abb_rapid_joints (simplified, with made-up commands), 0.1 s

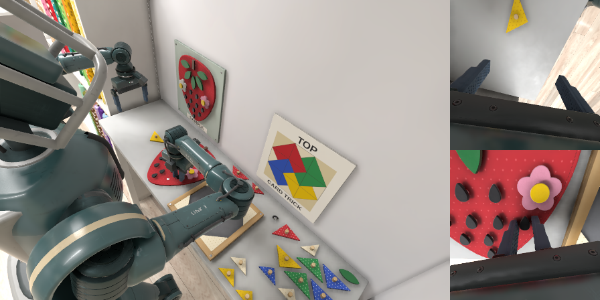R joints 74 4 -92 93 -105 87 -106, 367 70 23, 0 1 -100, 27 -96 -1, 23. L joints 65 82 -54 114 91 -102 -54, 371 404 172, 0 1 -100, -100 -9 0, 110. Torso joints 379. Base. Camera 79 -434 742, 52 49 -70, 75 -66 9
T_ROB_R: MoveAbsJ [74.4,4.2,-92.3,93.5,-105.5,86.9,-105.5], v10, fine, tool0;
T_ROB_R: g_MoveTo 22.9;
T_ROB_L: MoveAbsJ [64.6,82.3,-53.7,113.7,91.1,-101.6,-54.5], v10, fine, tool0;
T_ROB_L: g_MoveTo 110.0;
Set_torso [378.7];
Set_base [0.0,0.0,0.0];

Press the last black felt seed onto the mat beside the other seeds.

T_ROB_R: MoveAbsJ [75.0,4.2,-91.8,93.9,-104.8,87.5,-105.3], v30, fine, tool0;
T_ROB_L: MoveAbsJ [64.6,82.4,-53.7,113.7,91.1,-101.6,-54.5], v10, fine, tool0;
Set_base [-0.1,0.0,0.0];
